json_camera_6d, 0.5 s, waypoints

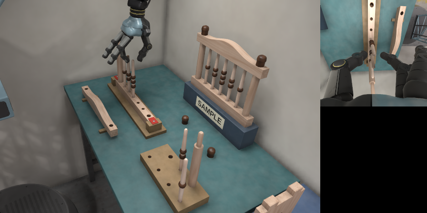R -113 -212 1124, -13 83 54, -87 17 -47, 36, tips 0 -30 175, 30 115 165, 0 29 178, -30 116 164. Base. Camera 758, 4 -81 -59
{"arm": {"position": [-0.113, -0.212, 1.124], "rotation": [0.482, 0.527, -0.700, -0.867, 0.170, -0.469], "gripper": 0.036, "thumb": [0.000, -0.030, 0.175], "index": [0.030, 0.115, 0.165], "middle": [0.000, 0.029, 0.178], "ring": [-0.030, 0.116, 0.164]}, "base": [0.000, 0.000, 0.000]}

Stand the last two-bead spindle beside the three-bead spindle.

{"arm": {"position": [-0.072, -0.188, 1.043], "rotation": [0.332, 0.561, -0.758, -0.934, 0.082, -0.348], "gripper": 0.035, "thumb": [0.000, -0.030, 0.176], "index": [0.030, 0.125, 0.157], "middle": [0.000, 0.029, 0.178], "ring": [-0.030, 0.123, 0.158]}, "base": [0.000, 0.000, 0.000]}
